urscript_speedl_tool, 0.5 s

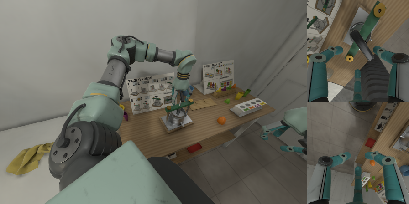R 433 345 172, 4 100 5, -20 -4 98, 42, tips 0 -29 147, 25 14 147, -24 15 146. L 152 426 481, 0 100 -1, 99 0 -11, 83, tips 0 50 147, 42 -25 147, -42 -25 147. Base. Head 48 43. Camera 694, 0 69 73, 100 0 0

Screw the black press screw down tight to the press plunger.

speedl(in_tool([0.000, 0.000, 0.000, 0.00, 0.00, 0.00]), a=5) # right
rq_move(180) # right
set_thumb([0.000, 0.000, 0.000]) # right
set_index([0.000, 0.000, 0.000]) # right
set_middle([0.000, 0.000, 0.000]) # right
speedl(in_tool([0.039, -0.098, 0.001, 0.00, 0.00, 0.00]), a=5) # left
rq_move(101) # left
set_thumb([0.000, -0.002, 0.000]) # left
set_index([0.000, 0.000, 0.000]) # left
set_middle([0.000, 0.000, 0.000]) # left
set_base([0.000, 0.000, 0.000])
set_head([0.00, 0.00])
